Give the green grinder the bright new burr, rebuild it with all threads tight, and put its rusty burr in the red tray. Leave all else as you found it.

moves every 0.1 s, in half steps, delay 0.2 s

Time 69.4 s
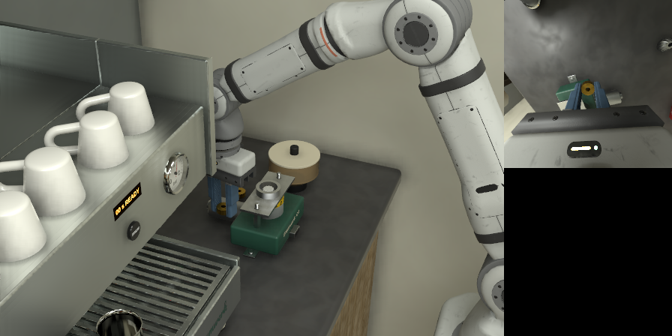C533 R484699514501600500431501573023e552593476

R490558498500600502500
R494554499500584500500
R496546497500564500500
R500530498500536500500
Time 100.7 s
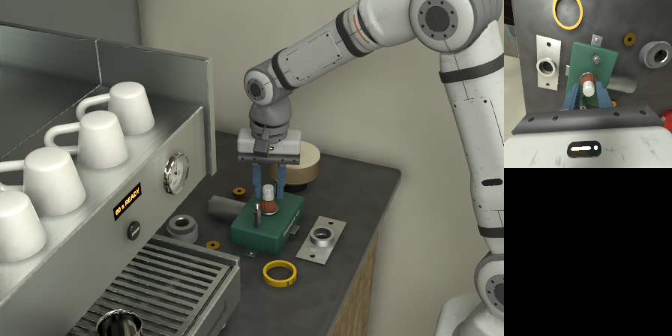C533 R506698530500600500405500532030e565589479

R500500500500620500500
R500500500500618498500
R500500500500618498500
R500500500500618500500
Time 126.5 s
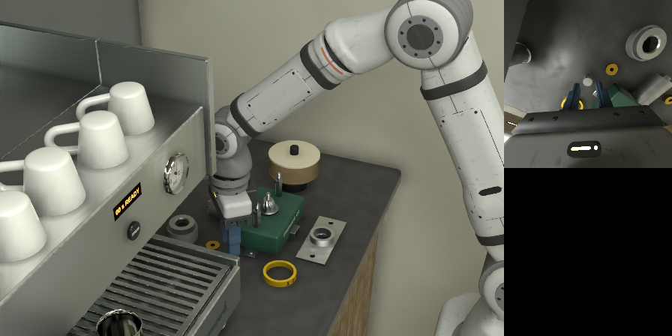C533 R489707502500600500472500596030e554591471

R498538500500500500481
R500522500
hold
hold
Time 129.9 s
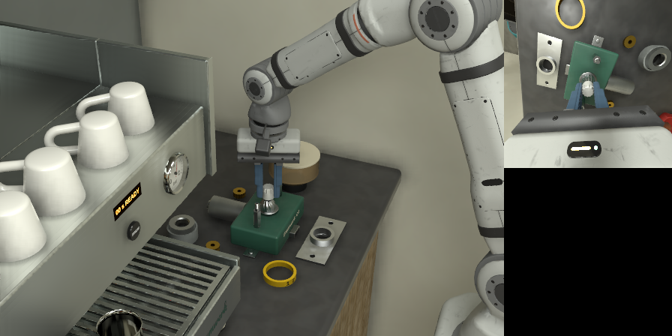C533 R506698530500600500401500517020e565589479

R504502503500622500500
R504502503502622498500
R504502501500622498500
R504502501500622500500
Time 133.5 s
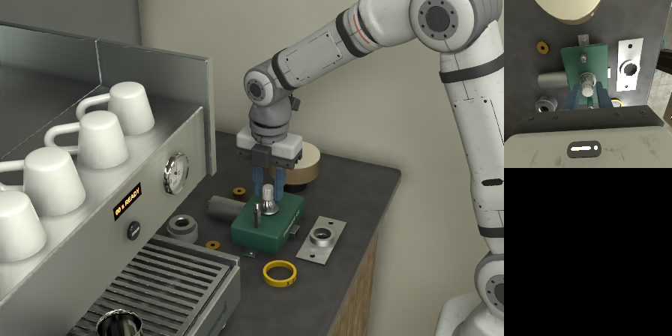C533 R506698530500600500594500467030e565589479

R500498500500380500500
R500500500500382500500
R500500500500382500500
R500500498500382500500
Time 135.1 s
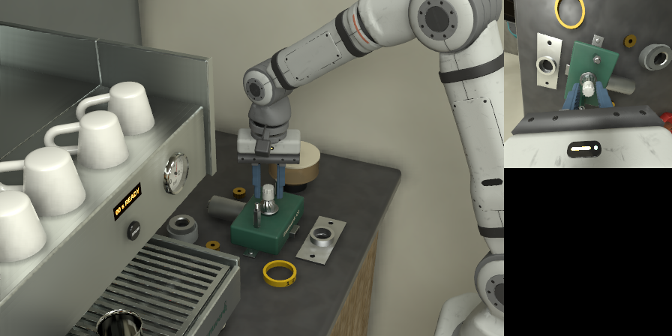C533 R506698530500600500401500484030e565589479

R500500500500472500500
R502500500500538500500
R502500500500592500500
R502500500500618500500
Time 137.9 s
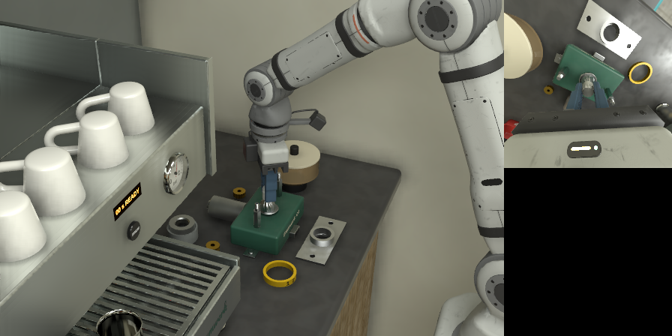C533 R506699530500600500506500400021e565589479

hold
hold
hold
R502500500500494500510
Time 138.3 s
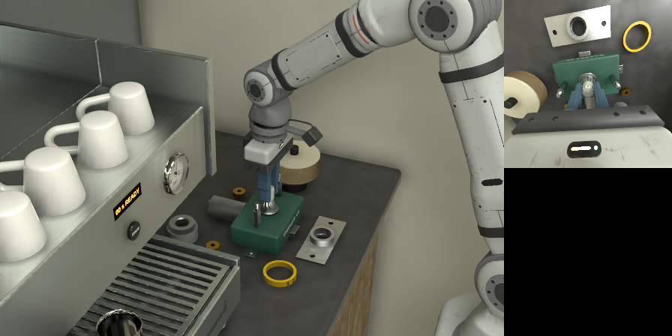C533 R506699530500600500454500411021e565589479

R502500500500482500500
R500500500500444500500
R500498500500404500500
R500500500500384500500
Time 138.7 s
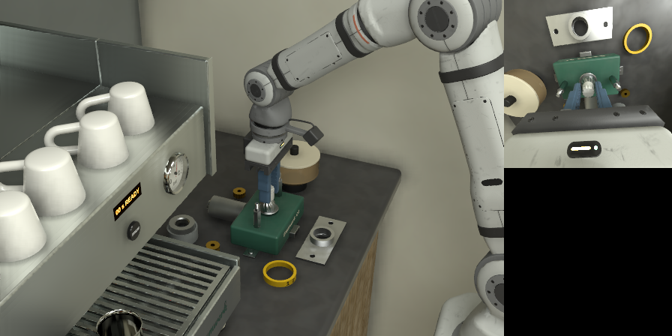C533 R506699530500600500463500407031e565589479

R500500500500382500500
R500500500500382500500
R500500500500382500500
R500500500500380500500
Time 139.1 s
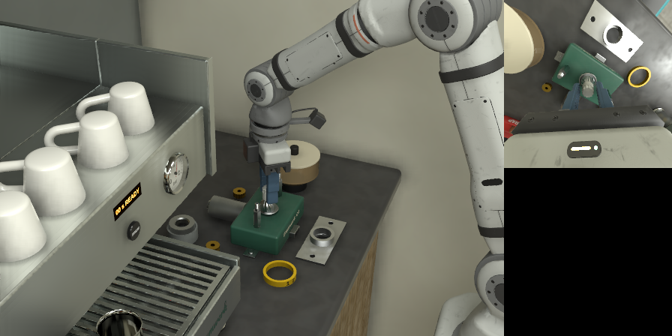C533 R506699530500600500545500411031e565589479

R500498500500380500500
R500498500500382498500
R500500500500382498500
R500500498498382500500
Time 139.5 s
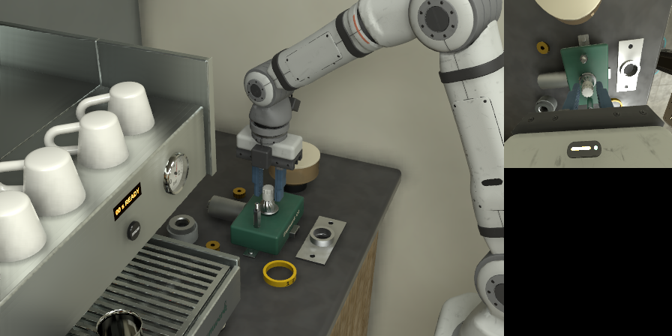C533 R506699530500600500598500478031e565589479

R500500500498382500500
R500500500500380500500
R500500500500380500500
R500498500500382500500
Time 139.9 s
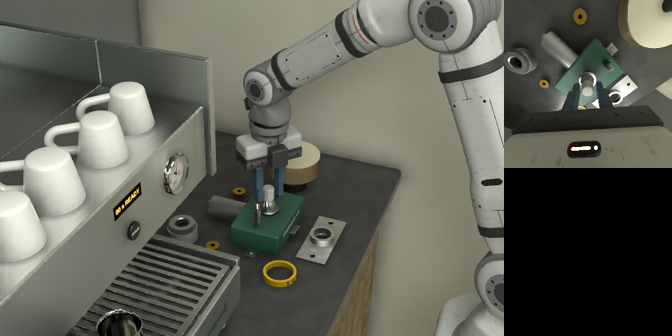C533 R506699530500600500579500561031e564589479

R502498500500382500500
R500500500500382500500
R500500500500382500500
R500500500500380500500
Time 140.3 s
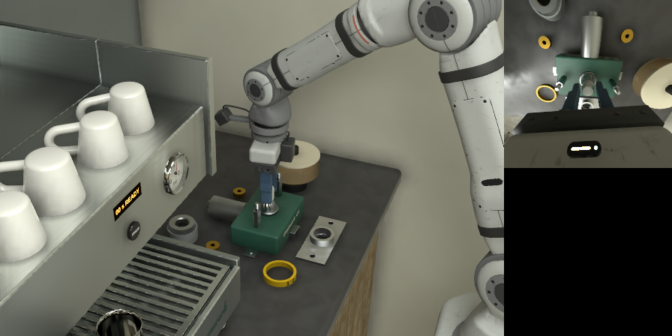C533 R506699530500600500514500599031e565589479

R500500500500380500500
R500500500500382500500
R500500500500382500500
R500500500500382500500
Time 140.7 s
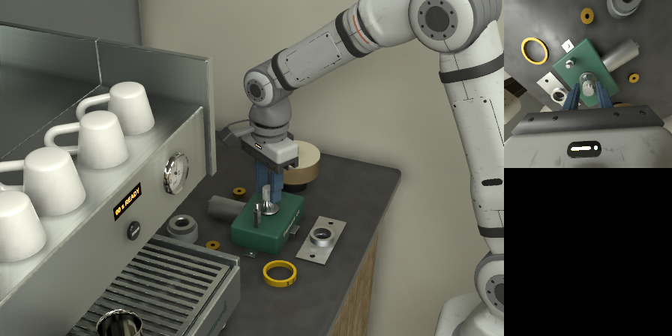C533 R506699530500600500433500574031e565589479

R502500500500380500500
R500500500500380500500
R500498500500388500480
R500498500500424500500
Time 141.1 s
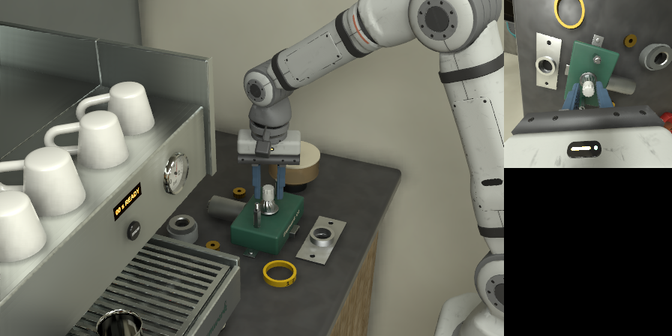C533 R506699530500600500400500495031e565589479

R500500500500472500500
R502500500500538500500
R502500500500592500500
R502500500500618500500
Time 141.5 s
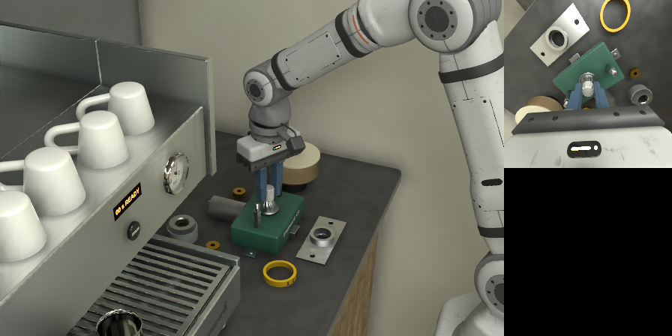C533 R506699530500600500418500443021e565589479

R502500500500622500500
R502500500500622500500
R502500500500622500500
R502500500500622500500
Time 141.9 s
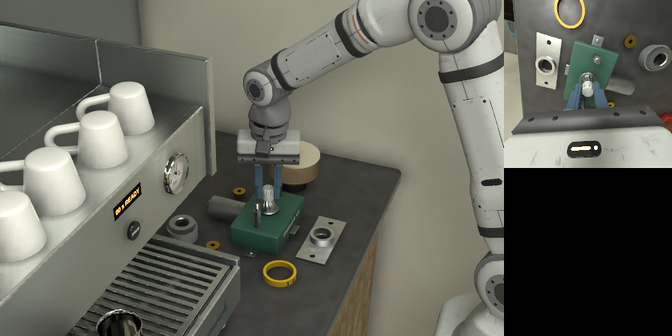C533 R506699530500600500401500517020e565589479

R504500501500622500500
R504500501500622500500
R504500501500622500500
R504500499500622500500
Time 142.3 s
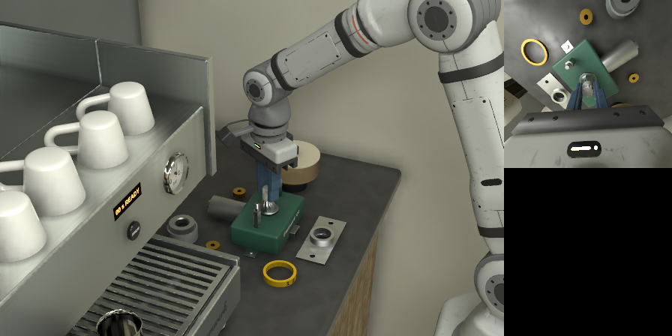C533 R506699530500600500452500588020e565589479

R504500499500622500500
R504500499500620498500
R504500499500620498500
R504500499500622500500
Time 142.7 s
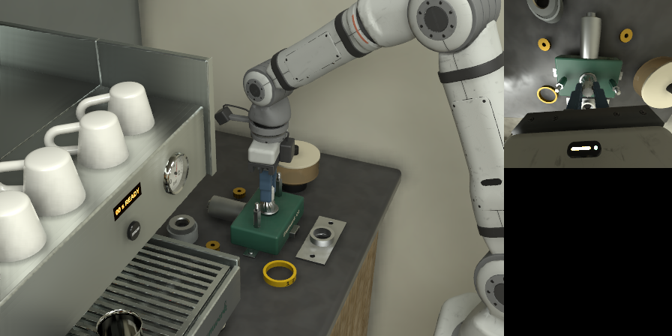C533 R506699530500600500548500587020e565589479

R502500498500622500500
R502500498500622500500
R502500498500622500500
R502500498500622500500
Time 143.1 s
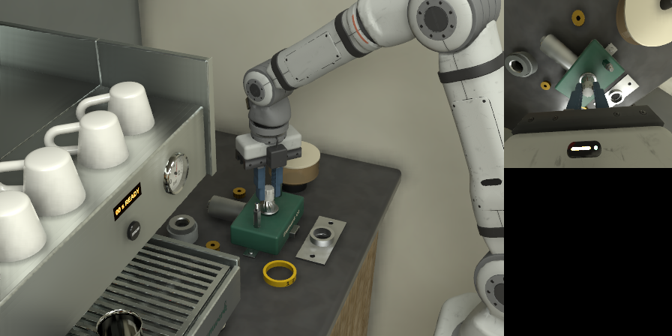C533 R506699530500600500599500517020e565589479

R502500498500622500500
R502500498500622500500
R502500498500620500500
R502500498500620500500
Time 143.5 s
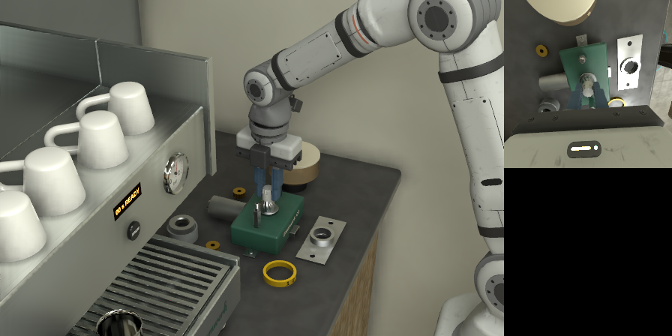C533 R506699530500600500575500433020e565589479

R502500498500622500500
R502500498500622500500
R502500498500614500500
R502500500500572500500
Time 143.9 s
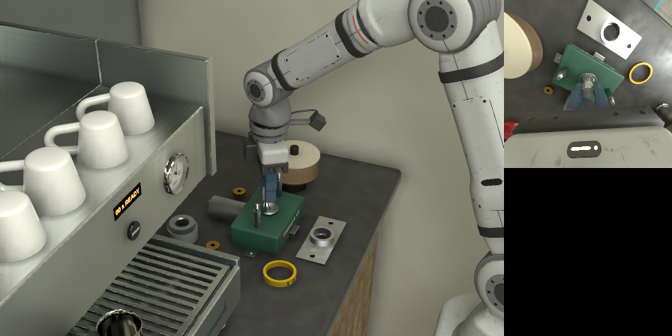C533 R506699530500600500506500400020e565589479

R502500500500528500500
hold
hold
R502500500500492500510
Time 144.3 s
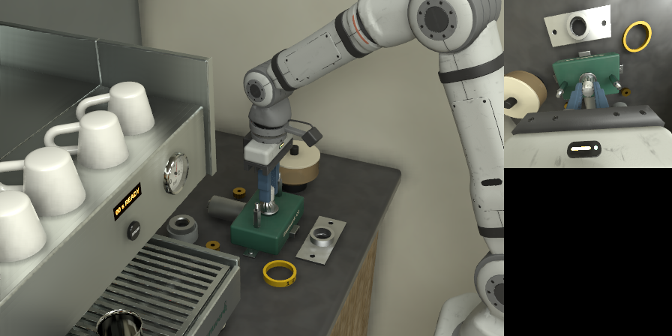C533 R506699530500600500453500412020e565589479

R502500500500480500500
R502500500500442500500
R502500500500404500500
R500500500500384500500
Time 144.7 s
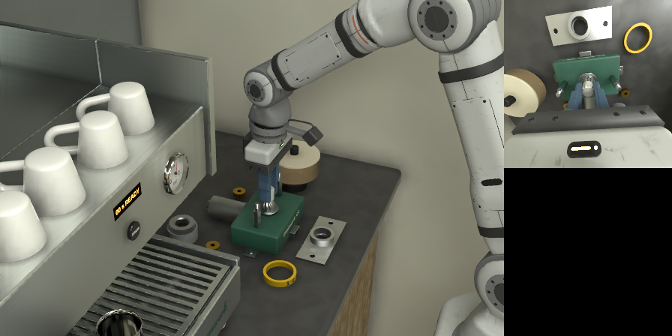C533 R506699530500600500463500407027e565589479

R500500498500382500500
R500500498500382500500
R500498500500380500500
R500500500500380500500
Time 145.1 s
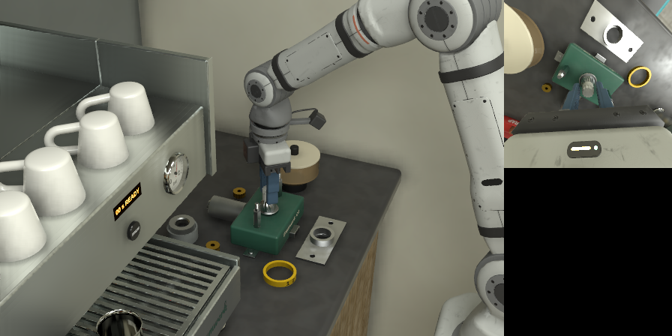C533 R506699530500600500545500410030e565589479

R500500500500382498500
R500500500500382498500
R500500500498382500500
R500500500498382500500
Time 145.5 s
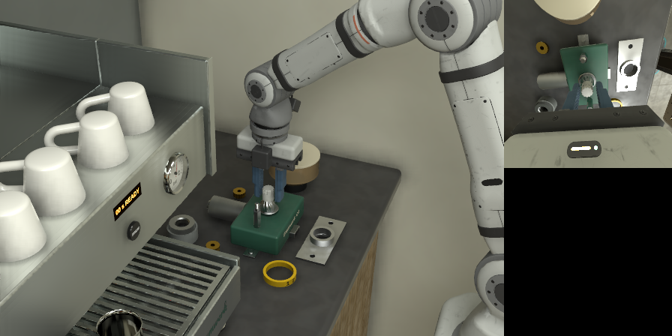C533 R506699530500600500597500478030e564589479

R500498500500380500500
R500498500500380500500
R500500500500382500500
R500500500500382500500
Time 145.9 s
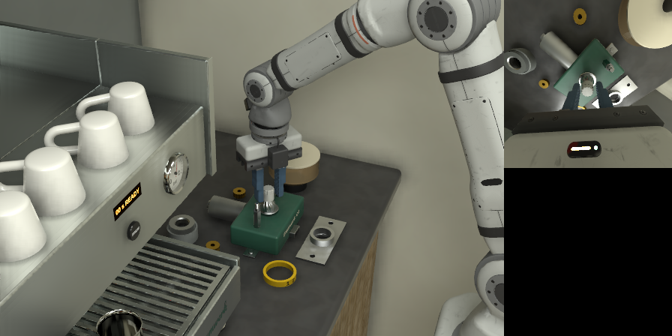C533 R506699530500600500579500561030e565589479

R500500500500382500500
R500500500500382500500
R500500500500380500500
R500500500500380500500
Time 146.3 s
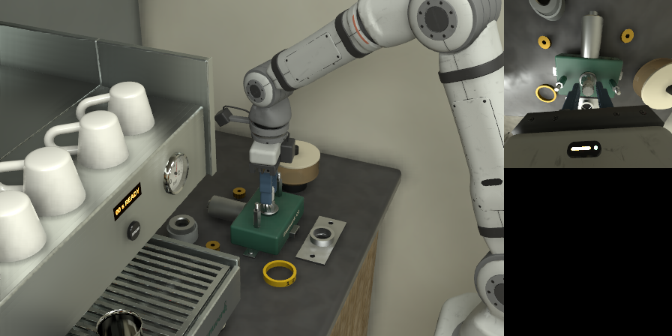C533 R506699530500600500504500600030e565589479

R500498500500382500500
R502500500500382500500
R500500500500382500500
R500500500500382500500
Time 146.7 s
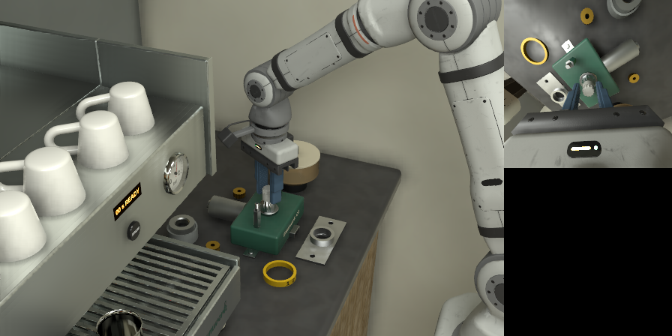C533 R506699530500600500425500566030e565589479

R500500500500380498500
R500500500500380500500
R500498500500388500480
R502498500500424500500
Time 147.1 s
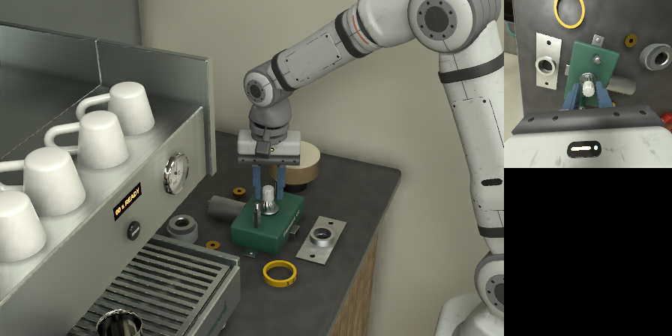C533 R506699530500600500401500484030e564589479

R500500500500472500500
R500500500500538500500
R502500500500592500500
R502500500500618500500
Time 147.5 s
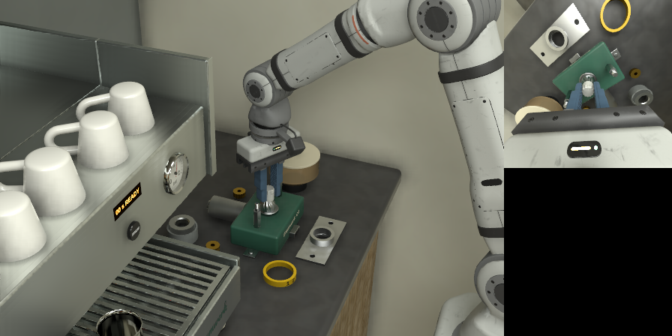C533 R506699530500600500418500443020e564589479

R502500500500622500500
R502500500500622500500
R502500500500622500500
R502500500500622500500
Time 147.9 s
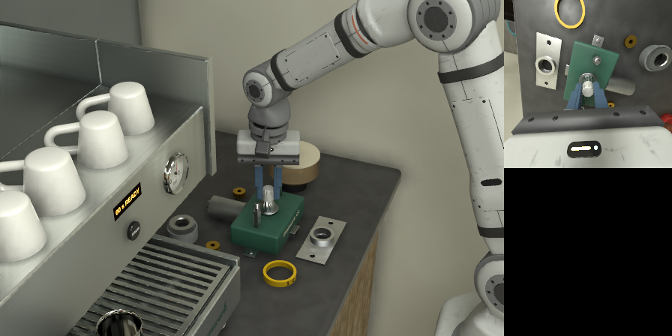C533 R506699530500600500401500517020e564589479

R504500501500622500500
R504500501500622500500
R504500501500622500500
R504500499500622500500
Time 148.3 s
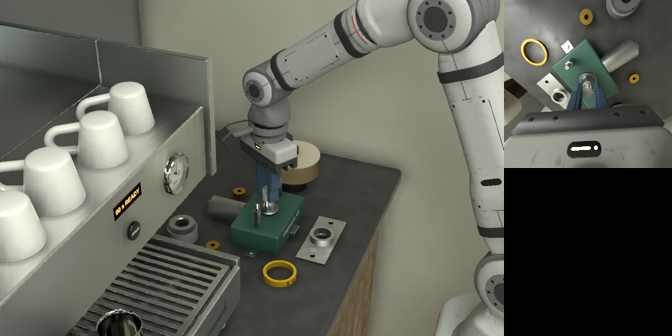C533 R506699530500600500462500592020e564589479

R504500499500622498500
R504500499500622498500
R504500499500622498500
R504500499500622498500
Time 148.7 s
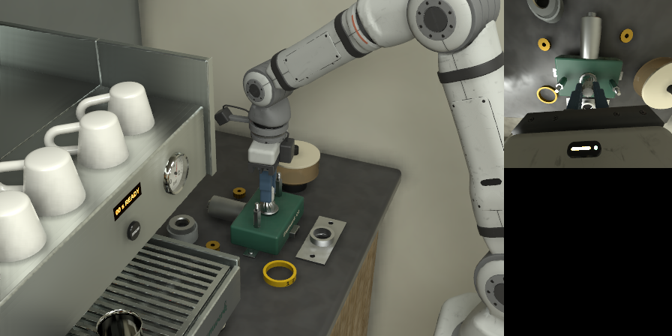C533 R506699530500600500548501588020e564589479

R504500499500622498500
R502500498500622498500
R502500498500622498500
R502500498500622498500
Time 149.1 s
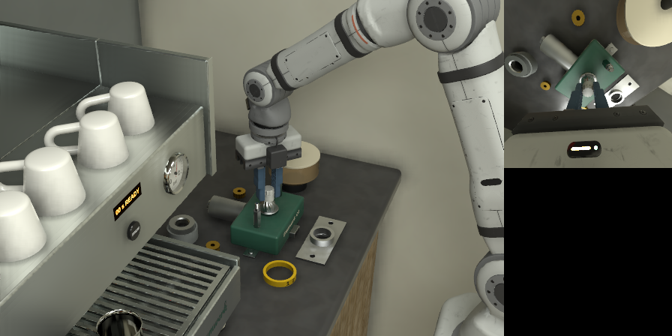C533 R506699530500600500599501517020e564589479

R502500498500620498500
R502500498500620498500
R502500498500622500500
R502500498500622500500
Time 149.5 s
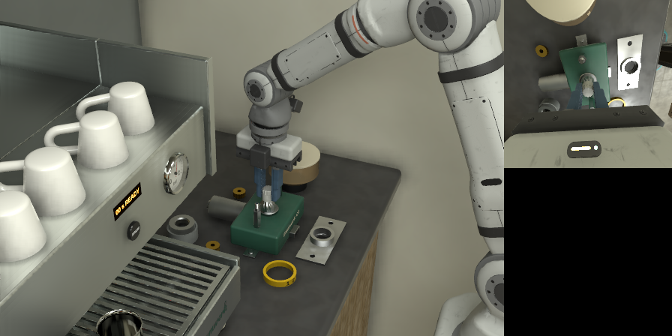C533 R506699530500600500575500434020e564589479

R502500498500620500500
R502500498500620500500
R502500498500614500500
R502500500500572498500
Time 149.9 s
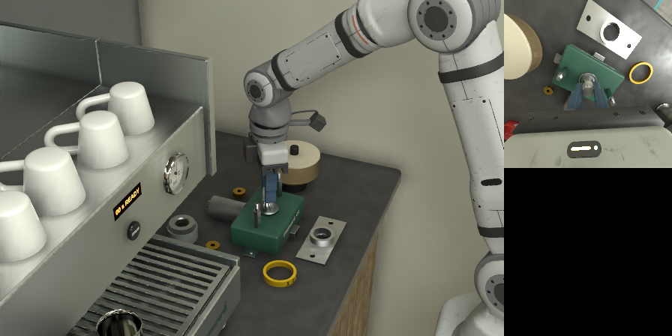C533 R506699530500600500506500400020e565589479

R502500500500526498500
hold
hold
R502500500500494500510
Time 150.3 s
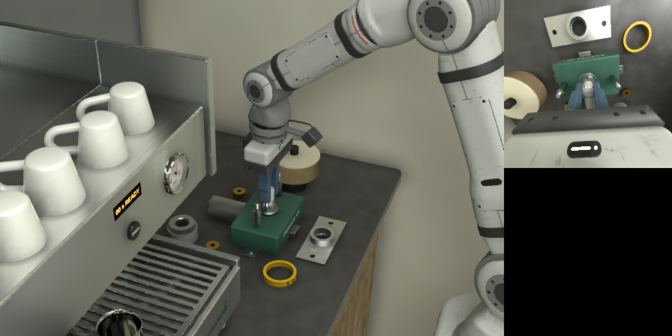C533 R506699530500600500453500411020e564589479

R502500500500482500500
R502500500500444500500
R500500500500408500500
R498500500500390500500
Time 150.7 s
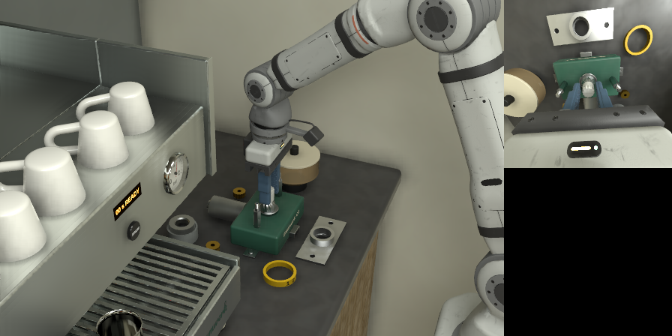C533 R506699530500600500471500404030e564589479

R500500500500386500500
R500500500500386500500
R500498500500386500500
R500498500500386500500
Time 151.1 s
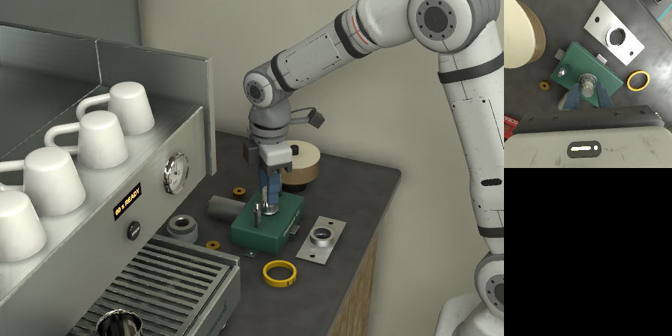C533 R506699530500600500541500409030e564589479

R500500500500386500500
R500500500498386500500
R500500500498388500500
R500500500500388500500
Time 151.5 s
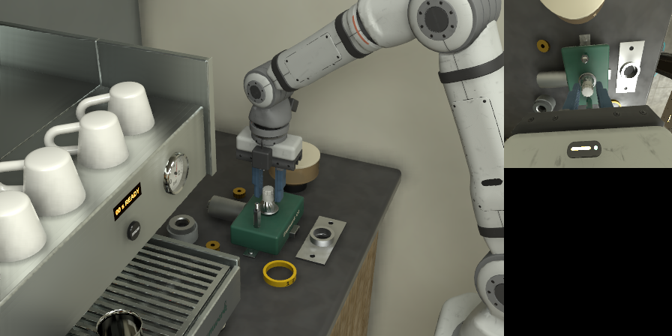C533 R506699530500600500596500471030e564589479

R500500500500386500500
R500498500500386500500
R500500500500394500481
R502500500500428500500
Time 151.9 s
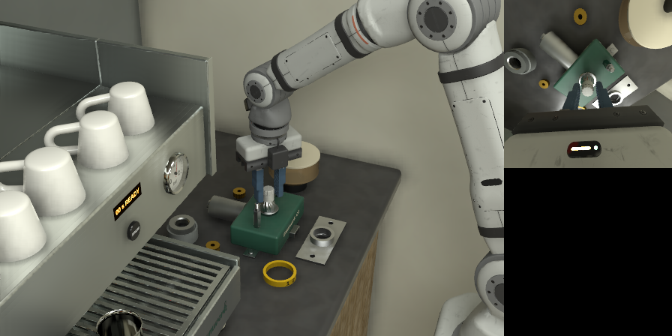C533 R506699530500600500580500560030e564589479

hold
R500500500500536500500
R500500500500590500500
R502500500500614500500
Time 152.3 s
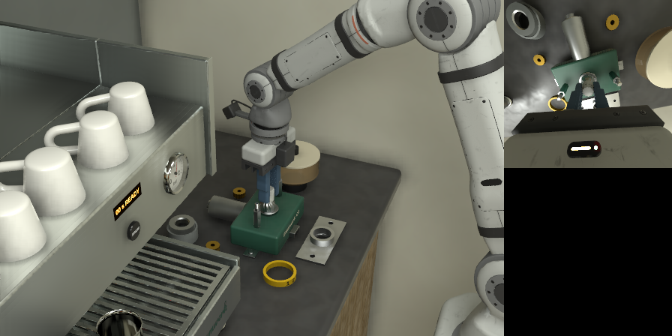C533 R506699530500600500566500576020e564589479

R502500500500618500500
R502500500500618500500
R502500500500618500500
R502500500500618500500
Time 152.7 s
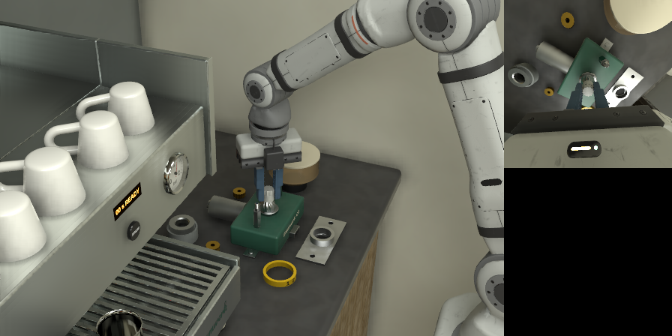C533 R506699530500600500600500500020e564589479

R502500500500618500500
R504500501500618500500
R504500501500618500500
R504500501500618500500
